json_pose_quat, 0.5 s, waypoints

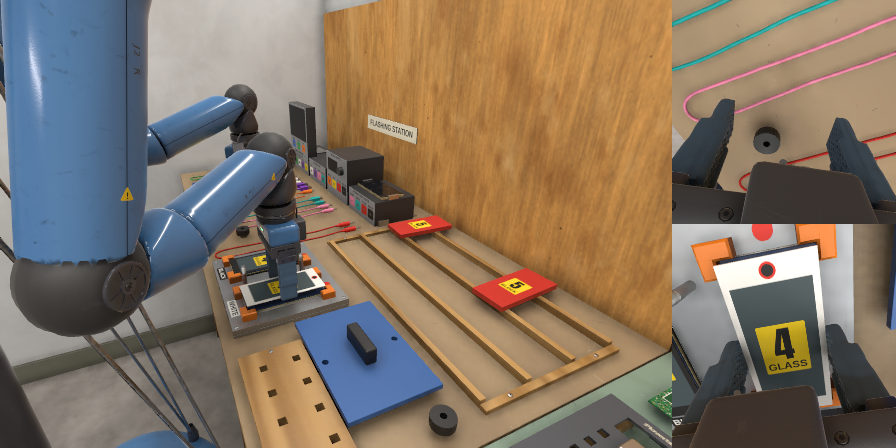R 277 -187 33, 0 0 -100, -60 -80 0, 65. L 519 80 76, 0 0 -100, 35 -94 0, 76. Base. Camera -176 -556 405, 79 45 -42, 48 -88 -2
{"right": {"position": [0.277, -0.187, 0.033], "rotation": [0.002, 0.948, -0.317, 0.000], "gripper": 0.065}, "left": {"position": [0.519, 0.080, 0.076], "rotation": [0.000, -0.984, -0.180, -0.002], "gripper": 0.076}, "base": [0.000, 0.000, 0.000]}

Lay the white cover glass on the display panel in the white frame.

{"right": {"position": [0.277, -0.187, 0.022], "rotation": [0.002, 0.947, -0.321, 0.000], "gripper": 0.060}, "left": {"position": [0.520, 0.080, 0.076]}}
